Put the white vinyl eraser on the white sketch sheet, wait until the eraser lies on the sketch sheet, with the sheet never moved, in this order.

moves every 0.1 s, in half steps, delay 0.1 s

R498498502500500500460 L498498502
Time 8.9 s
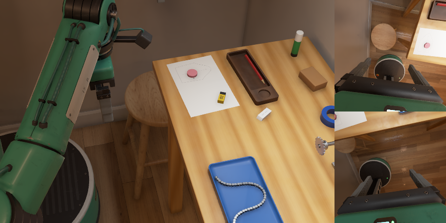C548 R468665410499600500523500403110e438645329 L493675528501600500523500403110e440658593

R508500505500498500460
R525502510500496500460e521502512
R550506518500492500460e536498521
R575510528500488498475e551494532
R591514534500486498500e559490537
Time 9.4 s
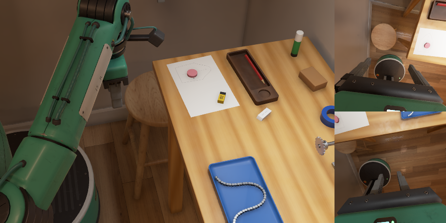C548 R475666413499600500527500404035e442645332 L493675528501600500523500403110e440658593

R599514536500486498500e562482543
R601514536500486498500e560476543
R603516535500486498500e560484549 L496498500
R605518535500486498500e561498555
R606518537500486498500
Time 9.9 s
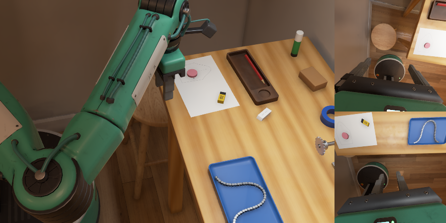C548 R501671422499600500538500408035e457641342 L493675528501600500524500403110e440658593

R606520537500486498500
R604522537500486496500
R601526536500488496500
R601528536500486496500
R599534534500486498500
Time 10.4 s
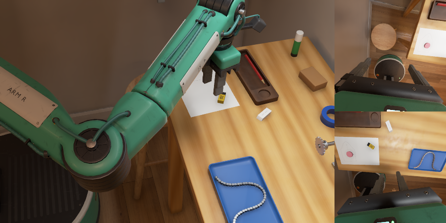C548 R529677431499600500549500413035e471644359 L493675528501600500524500403110e440659593

R599540534500486498500
R593548532500486498500e539504577
R591556532500486496500
R581566527500486496500
R568580524500486498500
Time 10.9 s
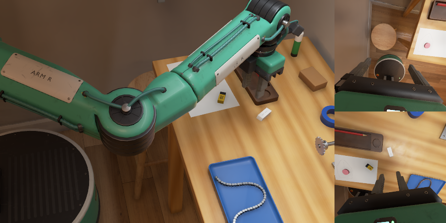C548 R553689440499600500560500420035e482646378 L493675528501600500524500403110e440658593

R552586518500486498500
R533584513500486498500
R517572507500488498500
R506548503500490498500
R500526500
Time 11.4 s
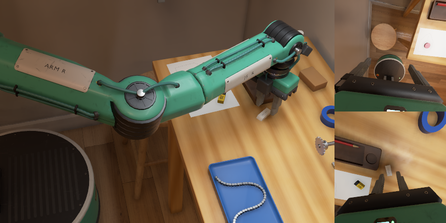C548 R564710444499600500569500427035e485652393 L493675528501600500524500403110e440658593

hold
hold
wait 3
R496498500
R494496501
hold
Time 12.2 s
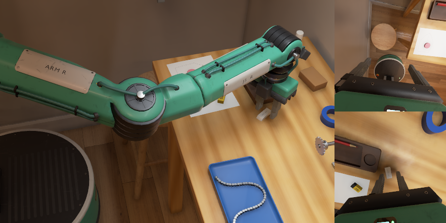C548 R564712444500600500570500428035e485654393 L493675528501600500524500403110e440658593

hold
hold
R496506504
R497514508
R497516508
R498512504
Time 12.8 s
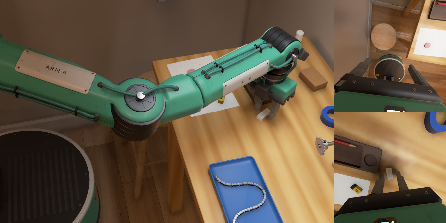C548 R564714445500600500570500428035e485655393 L493675528501600500524500403110e440658593

R498506502
R496502500
R496500500
hold
hold
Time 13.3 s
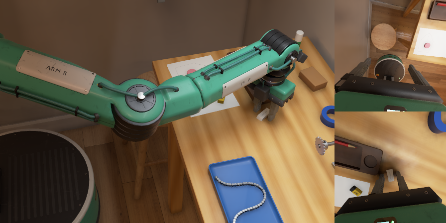C548 R563716445500600500570500428035e485656394 L493675528501600500523500403110e440658593

R498496500500498500465
hold
hold
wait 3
R496482500
R494466502
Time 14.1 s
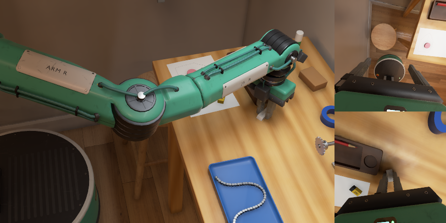C548 R564716445500600500570500429016e485656394 L493675528501600500524500403110e440658593

R481452510
R462452521
R435462538502500500500
R414480549
R402494556
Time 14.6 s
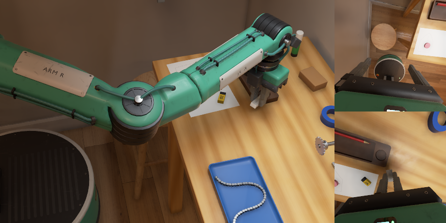C548 R556706449500600500570500429016e484654389 L493675528501600500524500403110e440658593

R400498557
R400500557
R402506554
R420522545e494520502
R441540533
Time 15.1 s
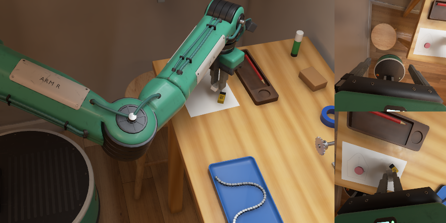C548 R532706463501600500570499429016e481660385 L493675528501600500523500403110e440658593

R467542519
R487532507
R498516500
hold
hold
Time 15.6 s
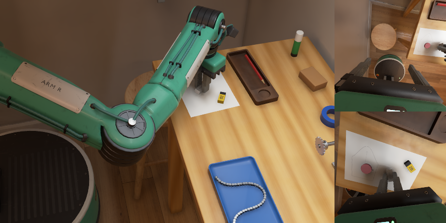C548 R524714467500600500570500429016e479664385 L493675528501600500523500403110e440659593

hold
R498502500
R498506500
R498506500
R498502500500500500517
hold
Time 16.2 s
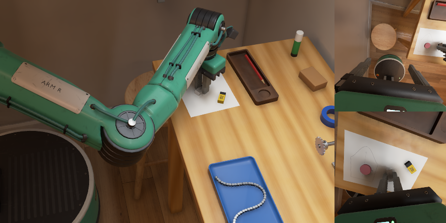C548 R524715467500600500570500429016e479664385 L493675528501600500524500403110e440659593

hold
hold
R498494500
R498482500
R498466500
R498442500
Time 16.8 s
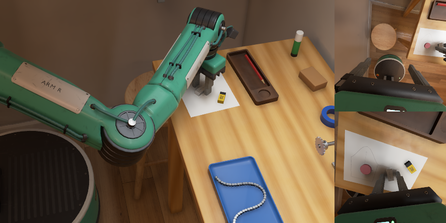C548 R524714467500600500570500429033e479664385 L493675528501600500524500403110e440659593

R498422500500500500540
R498412500500502500540
R498418500500502500540
R498436500500500500540
R498454500500500500534e508474503
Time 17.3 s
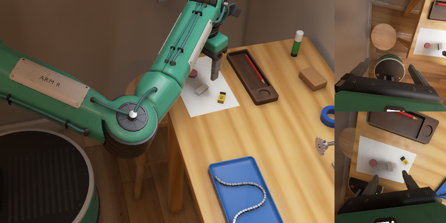C548 R524696467500600500570500428076e482657385 L493675528501600500524500403110e440659593

R498478500
hold
hold
hold
hold
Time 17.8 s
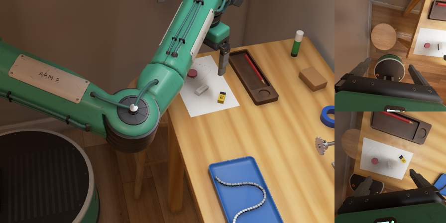C548 R524690467500600500570500428110e483654385 L493675528501600500523500403110e440658593

hold
hold
hold
hold
hold
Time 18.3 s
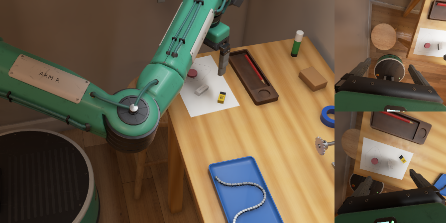C548 R524690467500600500570500428110e483654385 L493675528501600500524500403110e440658593

hold
hold
hold
hold
hold
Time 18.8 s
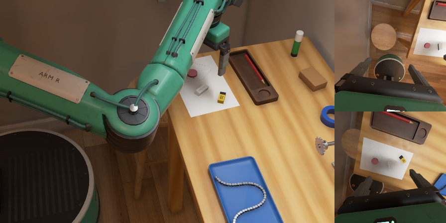C548 R524690467500600500570500428110e483654385 L493675528501600500524500403110e440658593

hold
hold
hold
hold
hold
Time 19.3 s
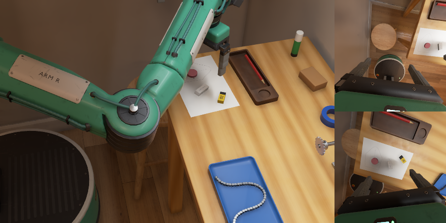C548 R524690467500600500570500428110e483654385 L493675528501600500524500403110e440658593

done
